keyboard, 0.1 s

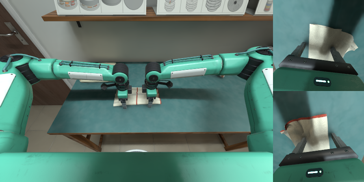R 76 489 345, 0 100 1, 2 1 -100, 92. L -69 489 336, 1 100 1, -3 -1 100, 92. Base. Head 0 50. Camera 1287, 0 77 64, 100 0 0

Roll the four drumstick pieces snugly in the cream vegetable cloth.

R> f1 L> f1
